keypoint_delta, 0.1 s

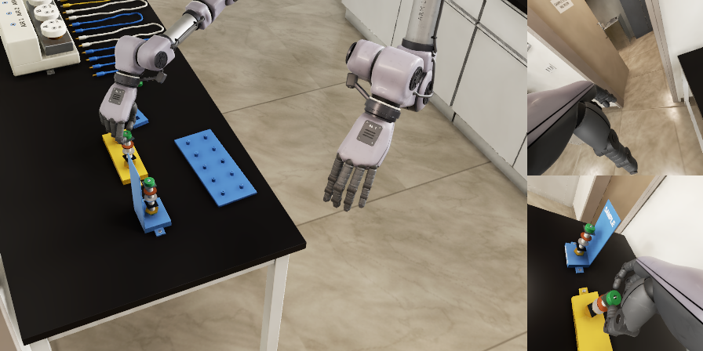R -300 1157 1302, -1 100 2, -33 2 -94, 17, tips 15 24 109, 23 69 109, 5 44 74, -11 40 66, -27 38 59. L 205 865 874, 0 100 0, 55 0 84, 96, tips 15 12 123, 26 -105 124, 5 -106 125, -16 -106 122, -40 -102 103. Base. Camera 1285, 4 70 71, 100 -5 0

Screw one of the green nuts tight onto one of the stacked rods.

R499498498484501503521501491t500500500i500500500m500500500r500500500l500500501 L500500500 B500500500
